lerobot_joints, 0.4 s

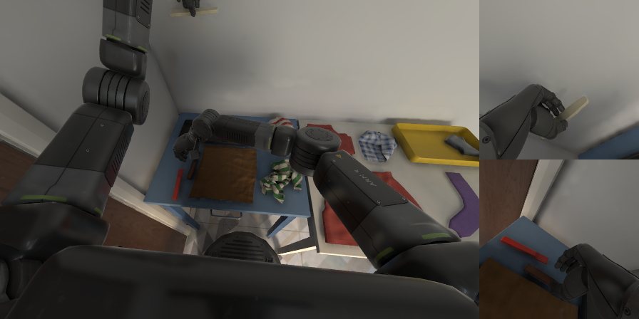R joints 72 -10 -89 63 81 -49 -19, 417 241 835, 0 0 -100, 5 100 0, 27, tips 16 27 124, 21 68 125, 4 69 125, -12 71 122, -28 72 109. L joints 87 11 -23 63 21 -91 15, 689 194 1231, 26 0 -97, -97 0 -26, 16, tips 14 -30 124, 21 -61 125, 4 -60 126, -13 -56 122, -28 -58 109. Torso joints 299. Base. Head 5 55. Camera 83 8 1376, 54 5 -84, 9 -100 0
{"right_j1.pos": 71.5, "right_j2.pos": -9.8, "right_j3.pos": -89.1, "right_j4.pos": 62.6, "right_j5.pos": 80.9, "right_j6.pos": -49.0, "right_j7.pos": -18.5, "right_grip.pos": 28, "right_thumb_x.pos": 15.5, "right_thumb_y.pos": 26.6, "right_thumb_z.pos": 123.9, "right_index_x.pos": 20.9, "right_index_y.pos": 67.8, "right_index_z.pos": 124.7, "right_middle_x.pos": 4.1, "right_middle_y.pos": 68.9, "right_middle_z.pos": 125.1, "right_ring_x.pos": -12.4, "right_ring_y.pos": 70.6, "right_ring_z.pos": 121.7, "right_little_x.pos": -27.6, "right_little_y.pos": 72.4, "right_little_z.pos": 109.4, "left_j1.pos": 87.3, "left_j2.pos": 10.8, "left_j3.pos": -22.7, "left_j4.pos": 63.0, "left_j5.pos": 20.7, "left_j6.pos": -91.3, "left_j7.pos": 14.8, "left_grip.pos": 16, "left_thumb_x.pos": 14.5, "left_thumb_y.pos": -30.1, "left_thumb_z.pos": 124.5, "left_index_x.pos": 20.9, "left_index_y.pos": -61.2, "left_index_z.pos": 125.1, "left_middle_x.pos": 3.5, "left_middle_y.pos": -60.2, "left_middle_z.pos": 125.7, "left_ring_x.pos": -12.7, "left_ring_y.pos": -55.6, "left_ring_z.pos": 121.6, "left_little_x.pos": -28.1, "left_little_y.pos": -57.7, "left_little_z.pos": 109.3, "t1.pos": 298.8, "forward.pos": 0.0, "left.pos": 0.0, "turn_left.pos": 0.0, "pan.pos": 5.0, "tilt.pos": 54.9}

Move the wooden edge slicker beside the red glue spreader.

{"right_j1.pos": 70.4, "right_j2.pos": -10.2, "right_j3.pos": -89.6, "right_j4.pos": 61.9, "right_j5.pos": 80.3, "right_j6.pos": -48.2, "right_j7.pos": -18.8, "right_grip.pos": 32, "right_thumb_x.pos": 15.2, "right_thumb_y.pos": 23.8, "right_thumb_z.pos": 124.4, "right_index_x.pos": 20.9, "right_index_y.pos": 69.8, "right_index_z.pos": 124.9, "right_middle_x.pos": 4.1, "right_middle_y.pos": 69.7, "right_middle_z.pos": 125.3, "right_ring_x.pos": -12.5, "right_ring_y.pos": 70.7, "right_ring_z.pos": 121.8, "right_little_x.pos": -27.6, "right_little_y.pos": 72.1, "right_little_z.pos": 109.4, "left_j1.pos": 87.3, "left_j2.pos": 10.8, "left_j3.pos": -22.7, "left_j4.pos": 62.9, "left_j5.pos": 20.7, "left_j6.pos": -91.3, "left_j7.pos": 14.8, "left_grip.pos": 1, "left_thumb_x.pos": 15.4, "left_thumb_y.pos": -43.2, "left_thumb_z.pos": 120.5, "left_index_x.pos": 20.4, "left_index_y.pos": -53.8, "left_index_z.pos": 123.2, "left_middle_x.pos": 3.9, "left_middle_y.pos": -54.5, "left_middle_z.pos": 123.6, "left_ring_x.pos": -12.5, "left_ring_y.pos": -54.1, "left_ring_z.pos": 121.0, "left_little_x.pos": -28.0, "left_little_y.pos": -57.7, "left_little_z.pos": 109.3, "t1.pos": 298.8, "forward.pos": 0.0, "left.pos": 0.1, "turn_left.pos": 0.0, "pan.pos": 5.0, "tilt.pos": 54.8}
